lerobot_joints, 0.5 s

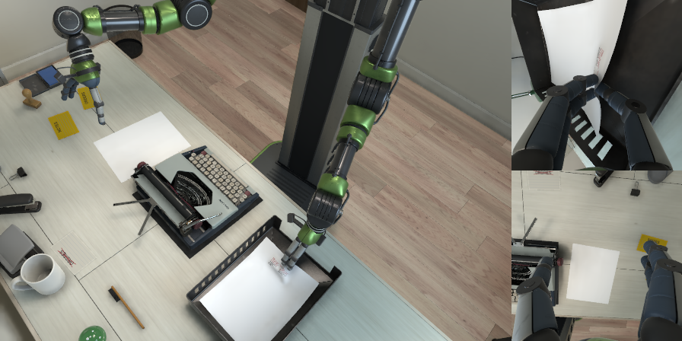R joints 25 32 69 42 -101 64, 675 -399 277, 32 -4 -95, 3 -100 5, 126, tips 0 -75 145, 12 74 147, -12 74 147. L joints 15 9 63 1 -71 -21, 576 317 46, 67 -7 -74, -74 7 -67, 0, tips 0 5 146, 12 -6 148, -12 -5 148. Torso joints 762. Camera 1037 462 1119, -49 -32 -81, -62 78 7
{"right_j1.pos": 24.7, "right_j2.pos": 32.1, "right_j3.pos": 68.7, "right_j4.pos": 41.6, "right_j5.pos": -101.0, "right_j6.pos": 64.2, "right_grip.pos": 100, "right_thumb_x.pos": 0.0, "right_thumb_y.pos": -74.8, "right_thumb_z.pos": 145.4, "right_index_x.pos": 11.5, "right_index_y.pos": 73.6, "right_index_z.pos": 146.7, "right_middle_x.pos": -11.5, "right_middle_y.pos": 73.6, "right_middle_z.pos": 146.7, "left_j1.pos": 15.1, "left_j2.pos": 9.1, "left_j3.pos": 63.3, "left_j4.pos": 1.0, "left_j5.pos": -70.5, "left_j6.pos": -20.8, "left_grip.pos": 0, "left_thumb_x.pos": 0.0, "left_thumb_y.pos": 5.3, "left_thumb_z.pos": 146.4, "left_index_x.pos": 11.5, "left_index_y.pos": -6.1, "left_index_z.pos": 147.8, "left_middle_x.pos": -11.5, "left_middle_y.pos": -5.1, "left_middle_z.pos": 148.0, "t1.pos": 761.9}

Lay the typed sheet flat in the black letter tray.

{"right_j1.pos": 24.7, "right_j2.pos": 32.1, "right_j3.pos": 68.7, "right_j4.pos": 41.6, "right_j5.pos": -101.0, "right_j6.pos": 64.2, "right_grip.pos": 100, "right_thumb_x.pos": 0.0, "right_thumb_y.pos": -75.2, "right_thumb_z.pos": 145.4, "right_index_x.pos": 11.5, "right_index_y.pos": 73.6, "right_index_z.pos": 146.8, "right_middle_x.pos": -11.5, "right_middle_y.pos": 73.6, "right_middle_z.pos": 146.8, "left_j1.pos": 15.0, "left_j2.pos": 9.1, "left_j3.pos": 61.6, "left_j4.pos": 0.9, "left_j5.pos": -68.9, "left_j6.pos": -20.8, "left_grip.pos": 0, "left_thumb_x.pos": 0.0, "left_thumb_y.pos": 0.6, "left_thumb_z.pos": 145.0, "left_index_x.pos": 11.5, "left_index_y.pos": -2.1, "left_index_z.pos": 145.8, "left_middle_x.pos": -11.5, "left_middle_y.pos": -0.4, "left_middle_z.pos": 146.3, "t1.pos": 761.9}
